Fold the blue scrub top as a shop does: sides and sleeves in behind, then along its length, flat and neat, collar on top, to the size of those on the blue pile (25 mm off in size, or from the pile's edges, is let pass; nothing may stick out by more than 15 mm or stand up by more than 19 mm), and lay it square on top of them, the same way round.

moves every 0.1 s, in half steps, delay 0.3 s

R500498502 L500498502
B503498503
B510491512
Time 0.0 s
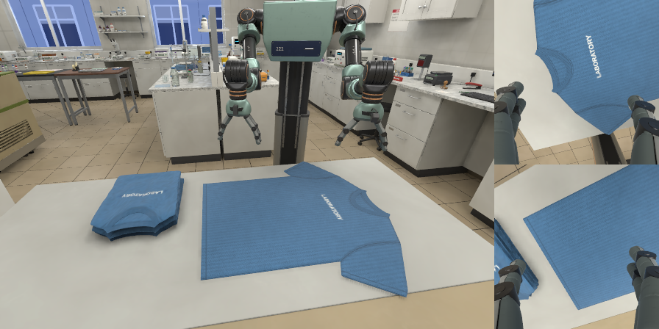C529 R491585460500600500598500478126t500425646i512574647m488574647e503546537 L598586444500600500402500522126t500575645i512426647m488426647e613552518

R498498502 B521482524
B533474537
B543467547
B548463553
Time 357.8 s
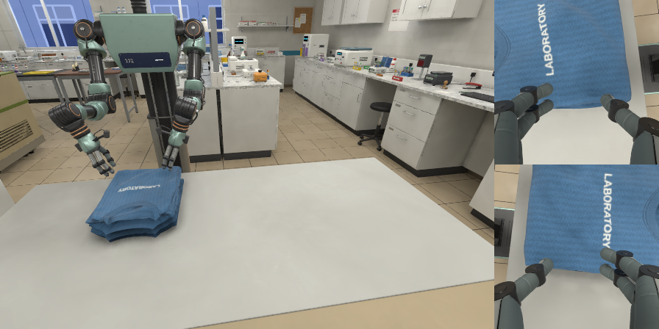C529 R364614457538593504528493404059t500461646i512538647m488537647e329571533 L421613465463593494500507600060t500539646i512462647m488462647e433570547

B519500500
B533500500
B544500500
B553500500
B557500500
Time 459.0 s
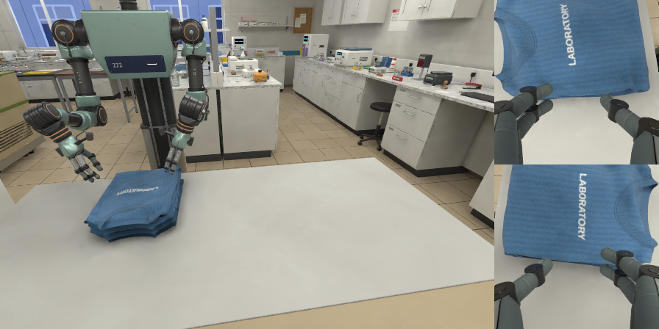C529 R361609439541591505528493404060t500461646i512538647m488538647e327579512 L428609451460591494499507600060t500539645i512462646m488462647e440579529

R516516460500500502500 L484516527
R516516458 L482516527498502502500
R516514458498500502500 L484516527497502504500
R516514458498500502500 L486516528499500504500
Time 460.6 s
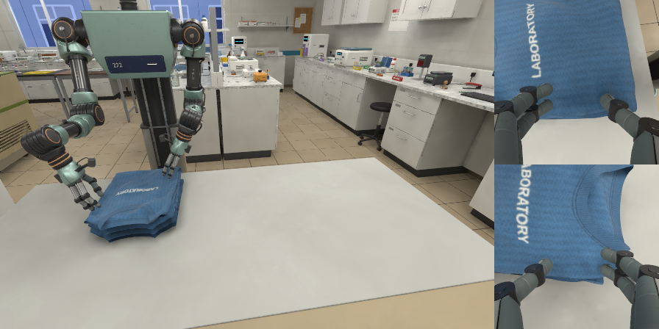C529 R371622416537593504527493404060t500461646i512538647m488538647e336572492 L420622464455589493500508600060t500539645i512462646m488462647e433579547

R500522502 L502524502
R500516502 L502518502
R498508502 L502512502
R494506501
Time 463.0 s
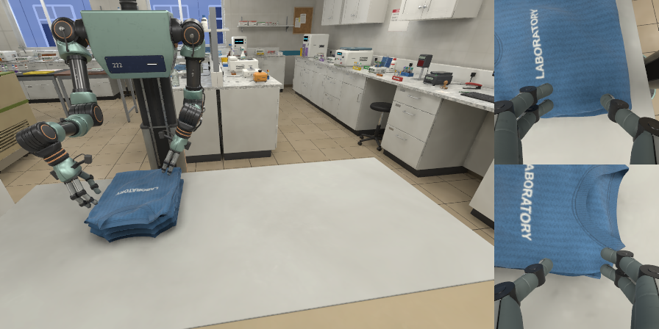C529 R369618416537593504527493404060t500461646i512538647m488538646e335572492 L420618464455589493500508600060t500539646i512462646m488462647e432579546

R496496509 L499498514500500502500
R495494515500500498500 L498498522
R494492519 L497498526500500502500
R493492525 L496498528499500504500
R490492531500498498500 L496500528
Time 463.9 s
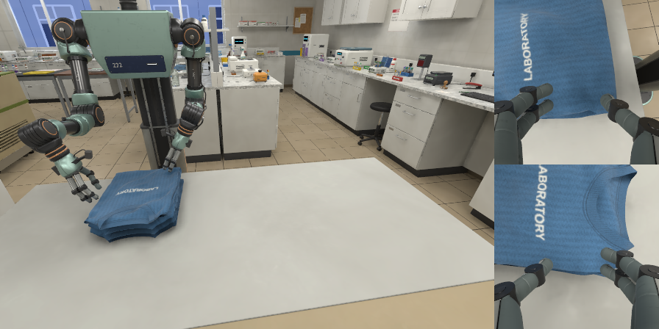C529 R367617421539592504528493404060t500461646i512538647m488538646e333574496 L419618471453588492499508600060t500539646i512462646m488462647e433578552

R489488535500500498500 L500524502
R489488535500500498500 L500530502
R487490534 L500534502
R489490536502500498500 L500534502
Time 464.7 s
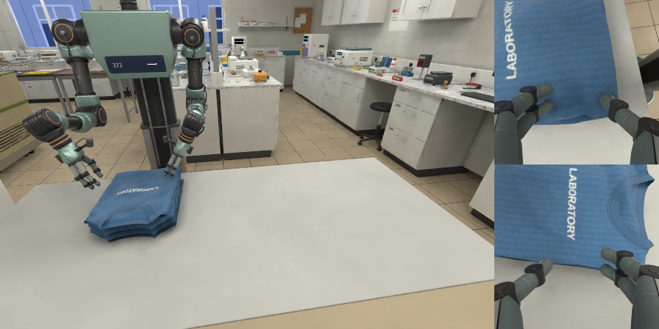C529 R363612435541591505528493404060t500461646i512538647m488538646e328578508 L419627473452587493500508600060t500539646i512462646m488462647e434578555

R489490533500498498500 L500510502m500499500
R490490531501498496500 Lm500499500
R493490527
R494492521 Lt500501500
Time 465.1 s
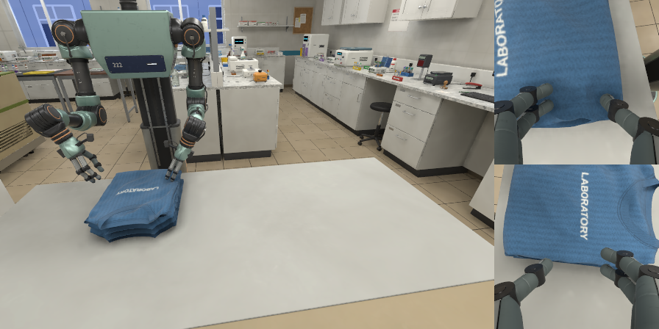C529 R361610442542591504527492404060t500461646i512538647m488538646e325579514 L419631473452587492500509600059t500539646i512462646m488463647e435578555

R497494516
R498496510
R499498506 L500500502
L500492502
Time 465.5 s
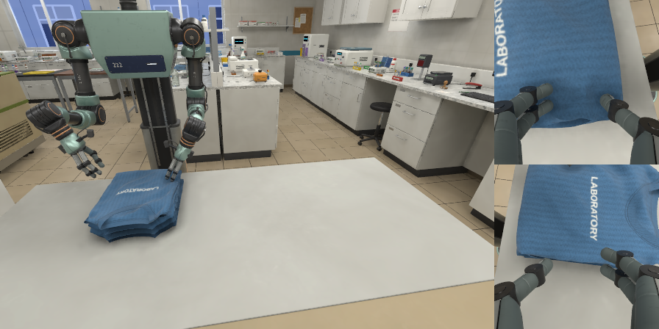C529 R359609447544590505528492404060t500461646i512538647m488538646e322579518 L419631472452587493500509600059t500539645i512462646m488462646e435578555

L500482502
L500470502
L499464504
L499462504
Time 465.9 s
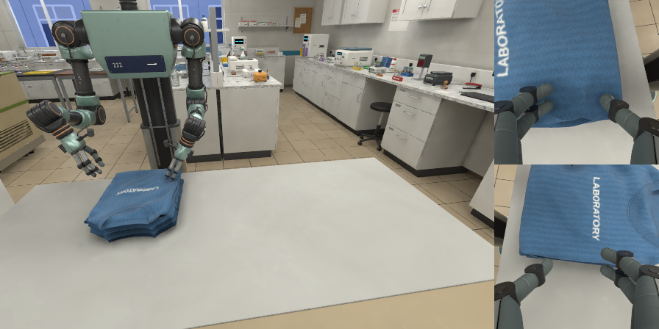C529 R359609447544590505528492404060t500461646i512538647m488538646e321579519 L419630472452587493500508600060t500539645i512462646m488462646e434578555

L500462502
L500464502
L500470502
L500478500
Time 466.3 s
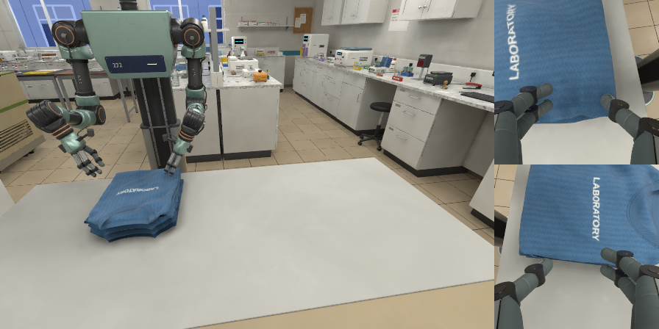C529 R359609447544590505528492404060t500461646i512538647m488538646e321579519 L419623473452587493500509600060t500539645i512462646m488462647e434578555

L502486498
L505490495
L508490489
L511488484500500498500
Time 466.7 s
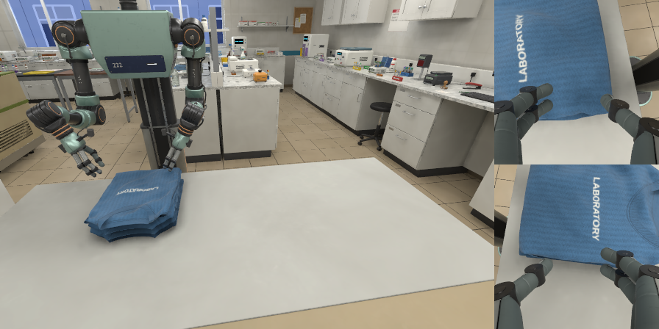C529 R359609447544590505528492404060t500461646i512538647m488538646e321579519 L419618473452587493500509600060t500539645i512462646m488462647e433578554

L512486480
L512484480500498498500
L512484480500498498500
L515484478501500496500
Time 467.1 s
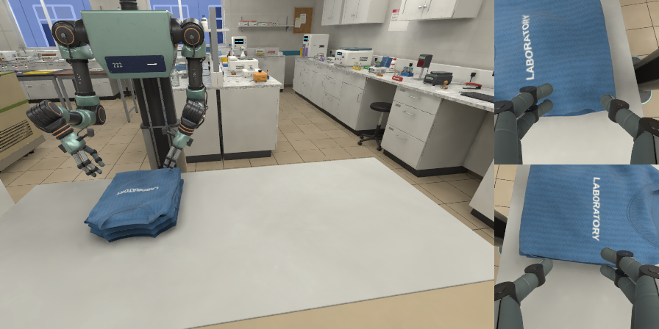C529 R359609447544590505528492404060t500461646i512538647m488538646e321579519 L421616470453588493500508600060t500539645i512462646m488462647e435579552

L515484478
L515484478
L515484478500500498500
L515484478
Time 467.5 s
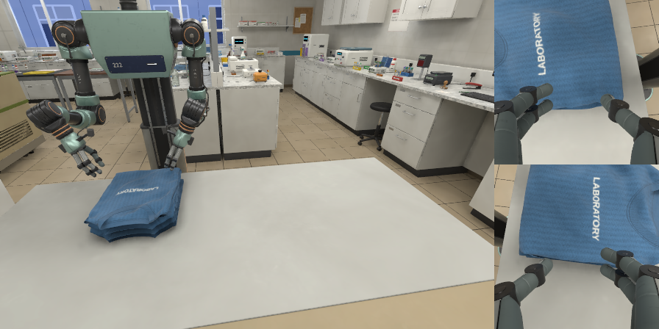C529 R359609447544590505528492404060t500461646i512538647m488538646e321579519 L423613465454589493500508600060t500539645i512462646m488462647e438579546

L512484480
L511486484500500498500
L509488487
L505492493
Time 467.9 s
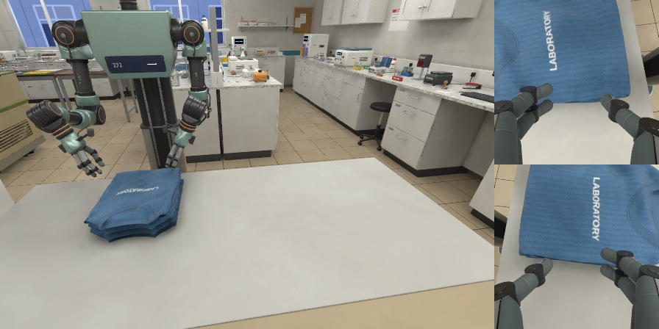C529 R359609447544590505528492404060t500461646i512538647m488538646e321579519 L426610460455589493500507600060t500539645i512462646m488462647e441580540

hold
L500498500
hold
hold
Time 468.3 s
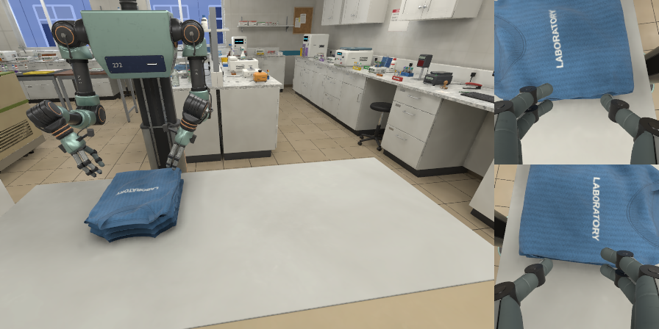C529 R359609447544590505528492404060t500461646i512538647m488538646e321579519 L428608458456590493500507600060t500539645i512462646m488462647e443579537

R496496501t500496500i500504500m500504500 L504496501498498498500t500504500i500495500m500496500
R492494498498502500500t500487500i500512500m500512500 L508492500t500512500i500487500m500487500
R485488495498504502500t500481500i500519500m500520500 L515488499496498497500t500519500i500480500m500481500
R481484492496504501500m500516500 L521486498496498497500i500484500
R476480487494504501500 L529482498495496497500
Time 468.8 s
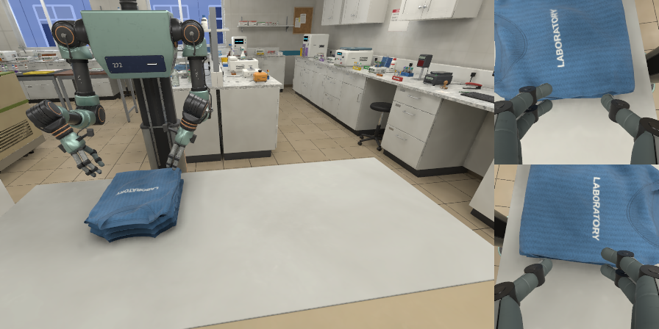C529 R358608447544590505528492404064t500459646i512540647m488540646e321579519 L429608457457590493499508600064t500541645i512460646m488460647e443579536

R470480486493504503500 L533478496495494497500
R468478485493506503500 L536476495495494497500
R468478485493506503500 L536478495495494497500
R468476485494506501500 L536478495495494495500
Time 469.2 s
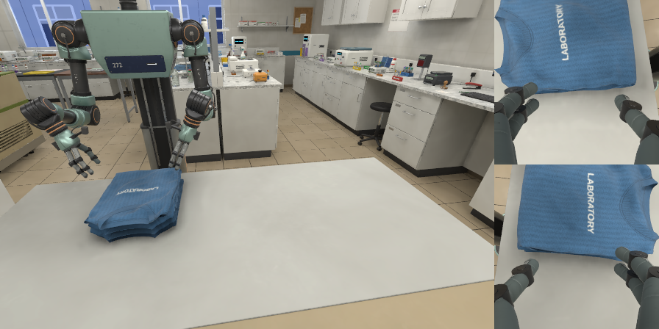C529 R354605445543590501525489404098t500442646i512557647m488557647e316579518 L433605456459590489497511599098t500558646i512443647m488443647e448579537

R468476485493506503500 L536478495493494495500
R468476485493506503500 L534476495493494496500
R468478485493506503500 L536476495495496497500
R468478485493506503500 L536476495495496495500
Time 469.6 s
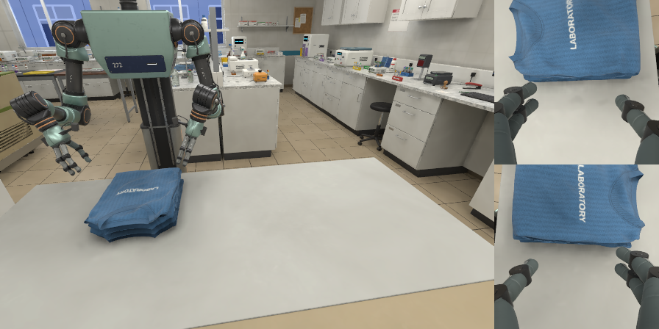C529 R348601441541591495521485403099t500442646i512557647m488557647e306577516 L441601455462591484493514599099t500559645i512442646m488443647e458578537

R468478485493504503500 L536478495495494495500
R468478485492504500500 L534478495495494497500
R468478485494506501500 L534478495495494497500
R472480488493506503500 L531480496495496497500
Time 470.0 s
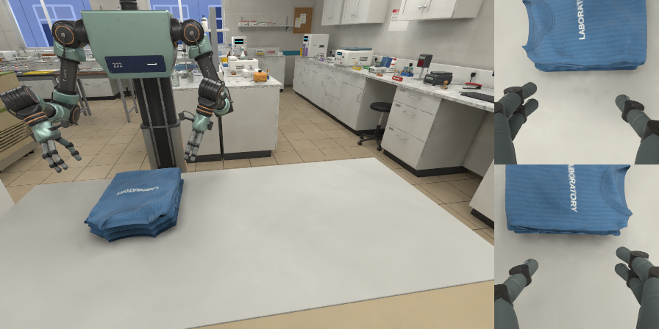C529 R341597438539591489518481403099t500442646i512557647m488557647e296574514 L448596453465592479491519598099t500559645i512442646m488443647e468575538

R478482489 L525484499495496497500
R483488494496502501500 L518488500
R489490496 L512492500498498498500
L506494499
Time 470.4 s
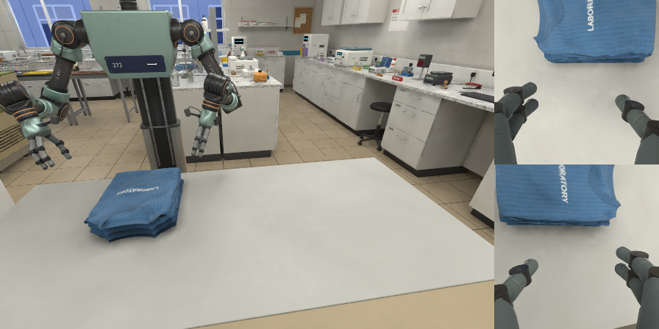C529 R335593435537591484515477404099t500442646i512557647m488557647e286569512 L455592452468591475488522597099t500559645i512442646m488443647e478571539

hold
hold
hold
hold
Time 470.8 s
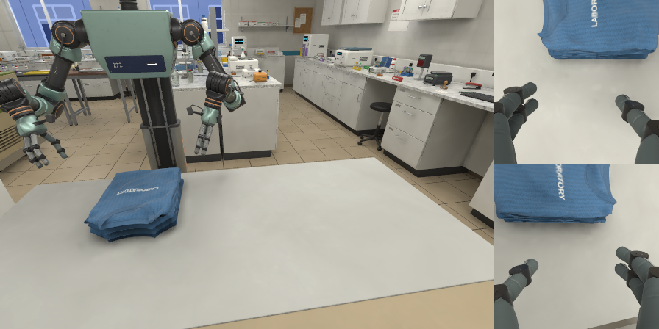C529 R333591433537591483514476404099t500442646i512557647m488557647e282567512 L457591451470591473486524596099t500559645i512442646m488443647e482569540

hold
hold
hold
hold
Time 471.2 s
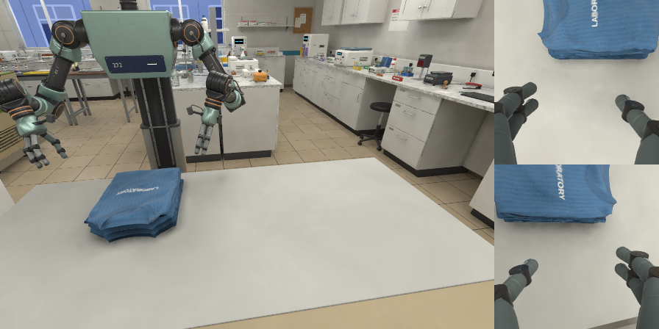C529 R333591433537591483514476404099t500442646i512557647m488557647e282567512 L457591451470592473486524596099t500559645i512442646m488443647e482569539

hold
hold
hold
hold
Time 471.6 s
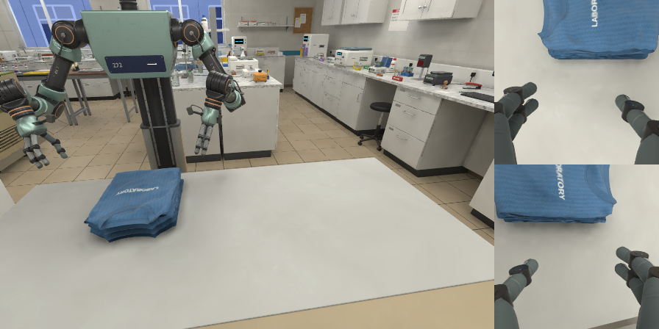C529 R333591433537591483514476404099t500442646i512557647m488557647e282567512 L457591451470592473486524596099t500559645i512442646m488443647e482569539

done
